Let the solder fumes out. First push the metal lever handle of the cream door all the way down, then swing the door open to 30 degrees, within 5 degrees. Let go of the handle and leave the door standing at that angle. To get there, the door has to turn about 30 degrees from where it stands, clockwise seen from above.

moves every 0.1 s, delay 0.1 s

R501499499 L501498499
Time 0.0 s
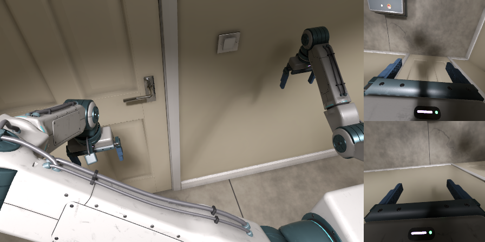C552 R611707460500600500403500477110e631686378 L440687360500600500403500477110e442575289

L501499498501499500500
L501499497502498499500
L502501496504496497500
L502502495506493495500
L503504494508489494500
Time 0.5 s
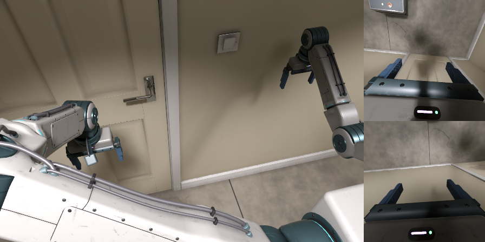C552 R611707460500600500403500477110e631686378 L440688359502600503403503474110e440578284

L504505494510486492500
L506507496512484491500
L507508499513483490500
L507509502514483490500
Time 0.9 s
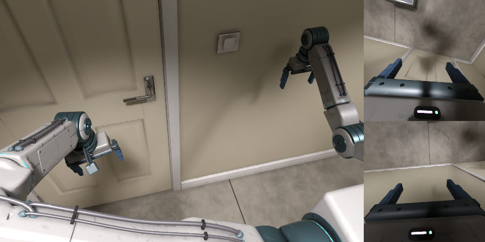C552 R611707460500600500403500477110e631686378 L440690358509598515409515461110e434591270

L508509506514482489500
L508510510514482489500
L508509514514482489500e498576468
L507509518514482490500e502571474
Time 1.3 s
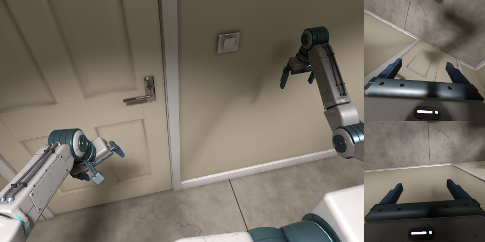C552 R611707460500600500403500477110e631686378 L442694361516593533422532447110e431614256

L506509521514482490500e505569480
L504508524515482490500e508571487
L502509527515482489500
L501509530515482489500
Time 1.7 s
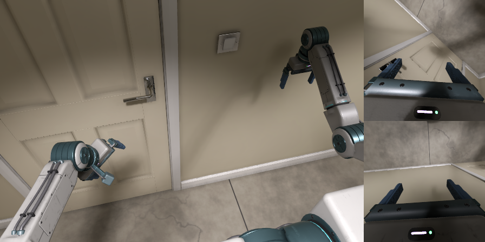C552 R611707460500600500403500477110e631686378 L443697368518584550438550439110e433636251

L501510534514482489500
L500510538514482490500
L500511541514482490500
L499511544515482490500
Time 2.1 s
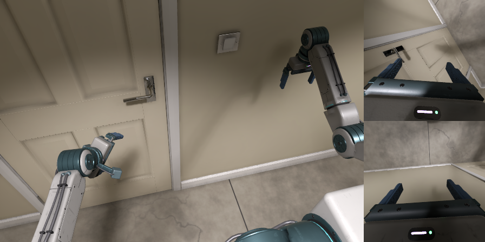C552 R611707459500600500403500477110e631686378 L443701380516573566458566438110e441663253

L500512546515482489500
L501512548515482489500
L502512550514482490500
L504512552514482490500
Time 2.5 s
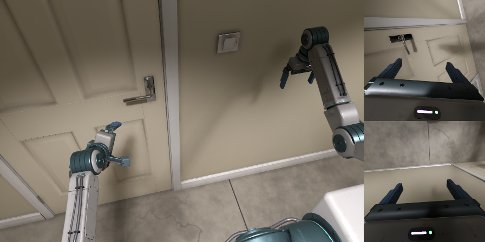C552 R611707460500600500403500477110e631686378 L442706397508558581482581444110e453685264

L507511554514482490500
L510510555513483490500
L513508554513483491500
L515506550512485492500
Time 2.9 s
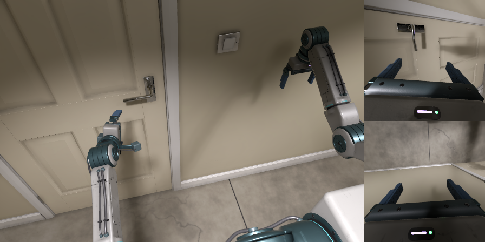C552 R611707460500600500403500477110e631686378 L444710413499546589499589454110e468701279

L516504544510487493500
L515501535508490494500
L512499525506492496500
L508499515504495497500
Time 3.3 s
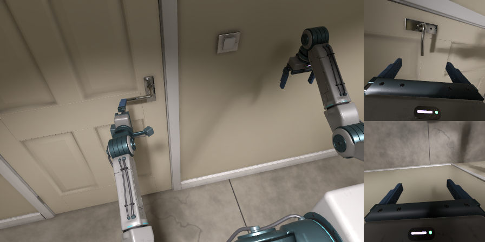C552 R611707460500600500403500477110e631686378 L448712428489537592512593465110e481707291

hold
hold
hold
hold
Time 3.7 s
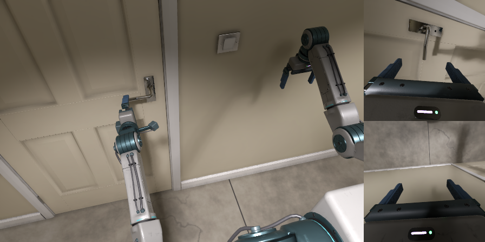C552 R611707460500600500403500477110e631686378 L450712430487534593515593468110e483708293

hold
hold
L502497499
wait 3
L500502509500500500462
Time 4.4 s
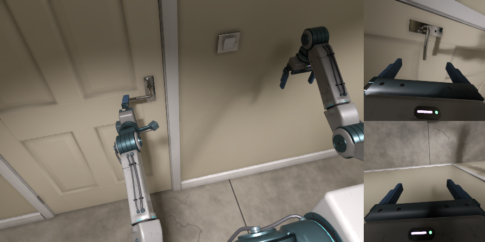C552 R611707460500600500403500477110e631686378 L450711430487534593515593468110e483708293

L499507521500500500460
L497512536500499500460
L495516546
L495518550500499500460
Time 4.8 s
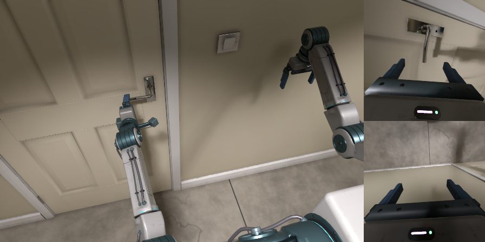C552 R611707460500600500403500477110e631686378 L448715440487534593516593468074e486707304

L496517548500500500475
L497513539
L498509529
L498505518
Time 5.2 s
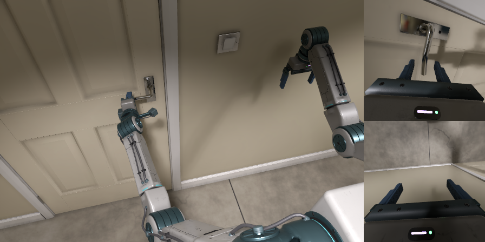C552 R611707460500600500403500477110e631686378 L447721454487534593516593468049e489702319

L499502510500499500460
L500500505500499500460
L500499502500500500472
hold
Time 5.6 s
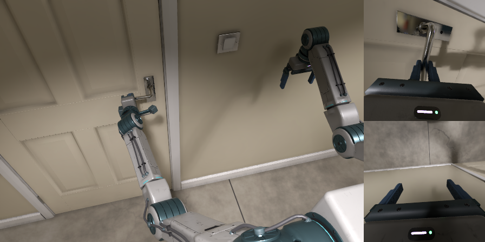C552 R611707459500600500403500477110e631686378 L446722457486534593516593468016e490700322

R501499500
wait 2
L501500502501500498500
L501503502502500495500
L502508502503500488500
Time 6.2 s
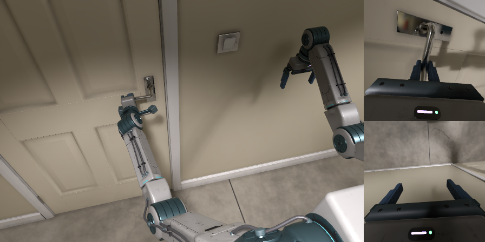C552 R611707459500600500403500477110e631686378 L446722457487534593517593468016e490700323

L503513502504500482500
L505516503505500477500
L507518503505500475500
L509518503505500474500
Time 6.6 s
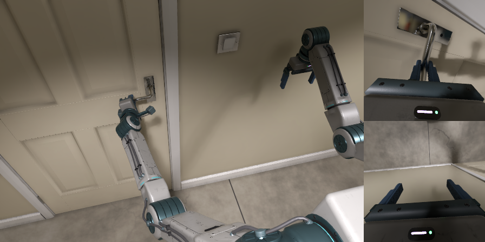C552 R611707459500600500403500477110e631686378 L447725457493531595534590473016e489699323

L510518504505500474500
L512517504505500474500
L514517505505500474500
L515516505505500474500
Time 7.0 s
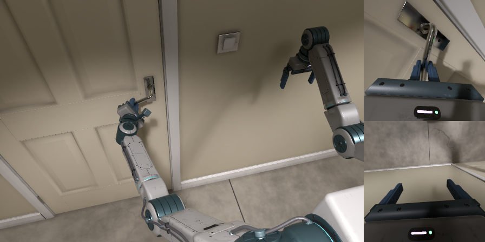C552 R611707459500600500403500477110e631686378 L449730457501525597557579479016e489697325

L516514505505500475500
L514511505503500479500
L513508504502500484500
L510505504501500490500
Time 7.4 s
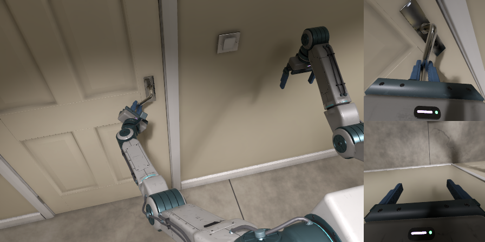C552 R611707459500600500403500477110e631686378 L452734458506519598574565483016e489696328

hold
hold
hold
hold
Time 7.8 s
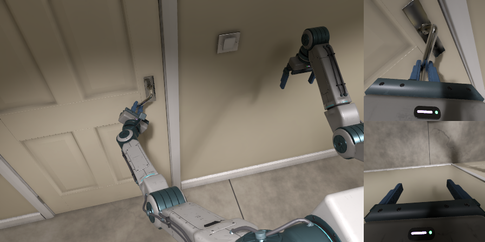C552 R611707459500600500403500477110e631686378 L452734458506517598576562484016e489695329

L509504501
L510504498499502495500
L511504491500504495500
L512504484500505496500
L513503474500507497500
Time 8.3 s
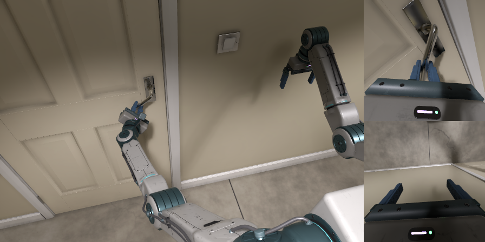C552 R611707460500600500403500477110e631686378 L452734457507516598577562484016e489697326

L513502467500509499500
L511500461500511503500
L509497457500512507500
L505494454500512512500
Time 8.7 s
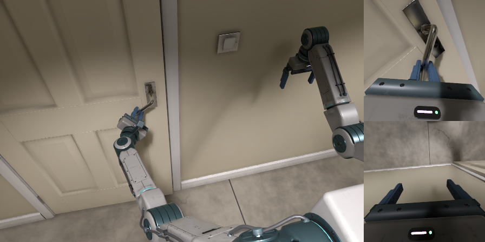C552 R611707459500600500403500477110e631686378 L454734445516516597572565477016e487703313

L502491451500513515500
L500489448500513518500
L499488447500514519500
R502499499 L498487446501514519500
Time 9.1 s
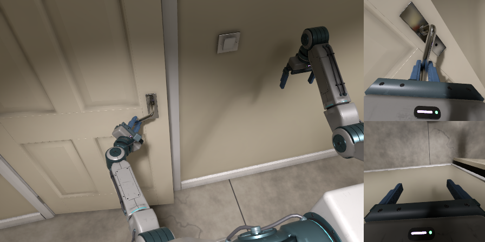C552 R611707460500600500403500477110e631686378 L453731431524520595557576470016e480706297

L497487447501515519500
L497487448501515519500
L496487448501515518500
L495488448502515516500
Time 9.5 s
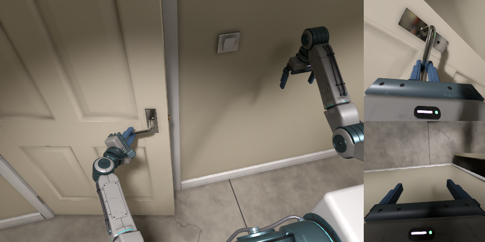C552 R611707459500600500403500477110e631686378 L451727414533526591534587464016e471702281

L495489448502515514500
L494491449502514511500
L494493450502514508500
L494495452501514505500
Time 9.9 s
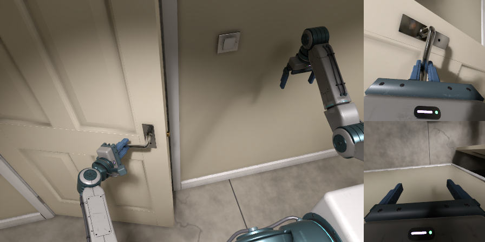C552 R611707460500600500403500477110e631686378 L447723396543529585513592462016e462695267

L494497454501513503500
L494497458500512503500
L494497462500511502500
L495497468500510503500
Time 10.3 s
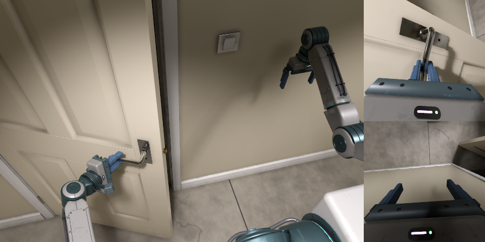C552 R611707460500600500403500477110e631686378 L445722384551530580505592462016e455687259

L496498473500509502500
L498498480500507502500
L500498486500505502500
hold
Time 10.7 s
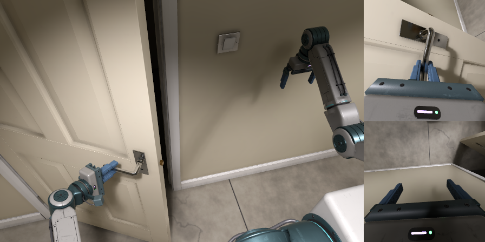C552 R611707460500600500403500477110e631686378 L442722376557531576500592462016e452683256

L503499496500502501500
hold
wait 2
L503499497500501500533
L502499496
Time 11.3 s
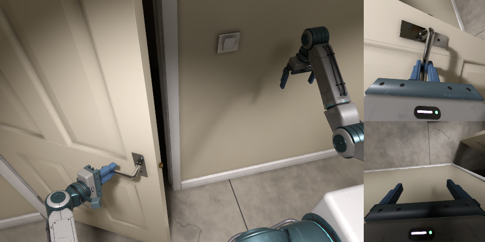C552 R611707460500600500403500477110e631686378 L442722375557532576499593462016e452682255

L502498495
L501497495500501500528
L500497495
L498497495500501501514
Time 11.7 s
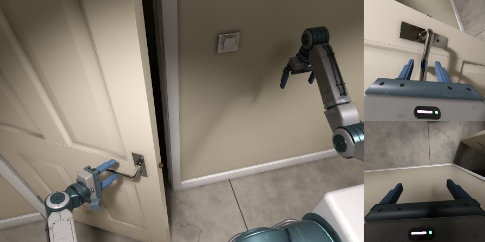C552 R611707460500600500403500477110e631686378 L442721374558532575498593462052e452682254

L495495492
L491493487500500500528
L486489479
L480487471500500500523
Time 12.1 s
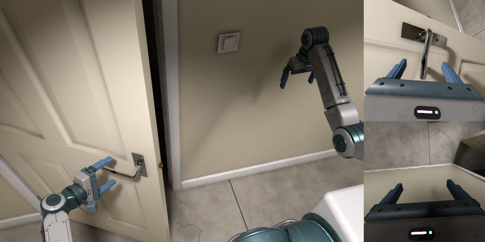C552 R611707460500600500403500477110e631686378 L439720370558532575498592462094e450678252

L477485467
L476484466
L479486471
L484488477
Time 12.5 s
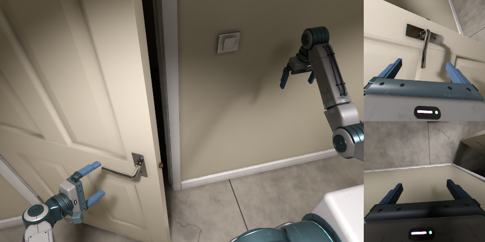C552 R611707459500600500403500477110e631686378 L431716360558532575498592462110e444666246

L490492485
L495494490
L498496494
hold
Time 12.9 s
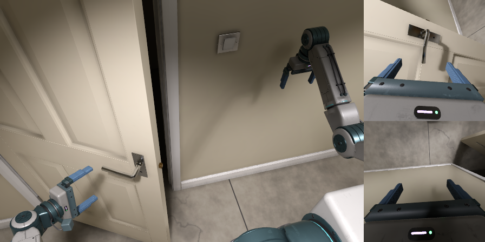C552 R611707460500600500403500477110e631686378 L428714356558532575498592462110e442661245

hold
hold
hold
hold
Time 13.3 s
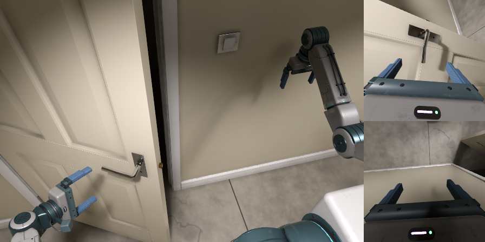C552 R611707460500600500403500477110e631686378 L428714356558532575498592462110e442661245

hold
hold
hold
hold
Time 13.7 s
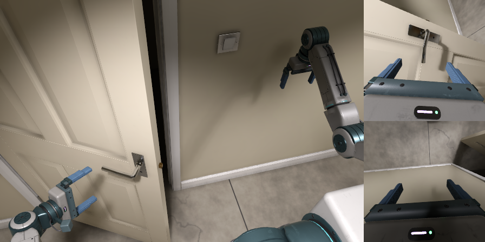C552 R611707460500600500403500477110e631686378 L428714356558532575498592462110e442661245

done
